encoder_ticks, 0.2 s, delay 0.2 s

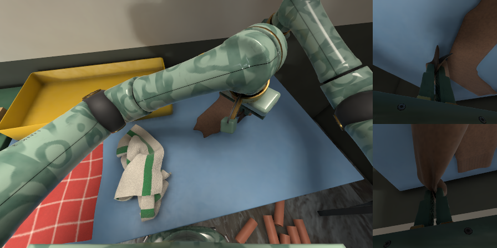R joints 84 27 -43 68 77 -98 43, 761 -252 900, 54 10 -83, -19 98 -1, 6. L joints 85 -8 -67 99 92 -121 88, 467 -161 901, 31 -35 -88, 71 70 -3, 5. Torso joints 183. Base. Camera 211 0 1203, 57 0 -82, 0 -100 0
3005,2356,1564,2824,2922,937,2534,6,3016,1959,1287,3173,3090,669,3047,5,183,0,0,2048

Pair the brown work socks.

2988,2275,1531,2803,2862,988,2541,7,3050,2034,1251,3169,3263,612,3105,7,183,0,0,2048
